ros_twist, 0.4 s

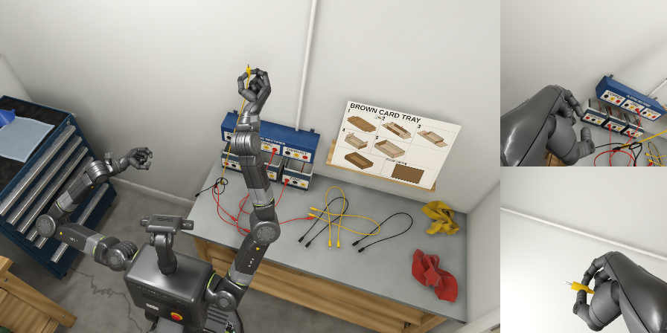R 508 -141 889, 57 68 45, 77 -64 0, 1, tips 19 35 106, 19 57 108, 7 45 63, -10 43 56, -22 42 50. L 429 261 372, 31 -85 -42, -94 -34 0, 10, tips 17 -29 107, 18 -65 108, 6 -43 74, -10 -40 66, -21 -39 60. Base. Camera -314 -444 1602, 56 20 -81, 33 -94 -1

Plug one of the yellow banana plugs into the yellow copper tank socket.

right_twist: {linear: {x: -0.001, y: -0.053, z: 0.036}, angular: {x: 0.17, y: -0.14, z: 0.00}}
right_gripper: {position: 0.000}
right_thumb: {thumb_x: 0.000, thumb_y: 0.000, thumb_z: 0.000}
right_index: {index_x: 0.000, index_y: 0.000, index_z: 0.000}
right_middle: {middle_x: 0.000, middle_y: 0.000, middle_z: 0.000}
right_ring: {ring_x: 0.000, ring_y: 0.000, ring_z: 0.000}
right_little: {little_x: 0.000, little_y: 0.000, little_z: 0.000}
left_twist: {linear: {x: 0.000, y: 0.000, z: 0.000}, angular: {x: 0.00, y: 0.00, z: 0.00}}
left_gripper: {position: 0.010}
left_thumb: {thumb_x: 0.000, thumb_y: 0.000, thumb_z: 0.000}
left_index: {index_x: 0.000, index_y: 0.000, index_z: 0.000}
left_middle: {middle_x: 0.000, middle_y: 0.000, middle_z: 0.000}
left_ring: {ring_x: 0.000, ring_y: 0.000, ring_z: 0.000}
left_little: {little_x: 0.000, little_y: 0.000, little_z: 0.000}
cmd_vel: {linear: {x: 0.000, y: 0.000}, angular: {z: 0.000}}
